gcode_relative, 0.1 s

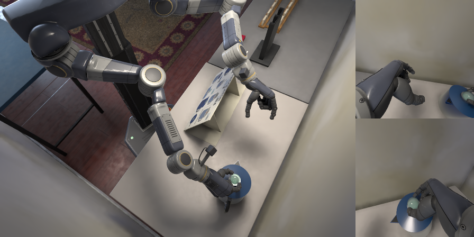R 702 9 196, 13 67 -73, 98 -20 0, 20, tips 16 21 125, 15 69 126, 7 44 69, -10 41 61, -22 40 55. L 604 226 283, 43 -47 -77, -74 -67 0, 47, tips 15 -4 125, 15 -89 126, 6 -43 74, -10 -41 66, -21 -39 59. Base. Camera 761 -195 1028, -42 22 -88, 63 77 -11

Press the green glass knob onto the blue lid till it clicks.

T1 G91 G1 X-0.2 Y-0.2 Z0.5 A0.0 B0.0 C0.0 S5.4
T2 G91 G1 X0.0 Y0.0 Z0.0 A0.0 B0.0 C0.0 S46.6
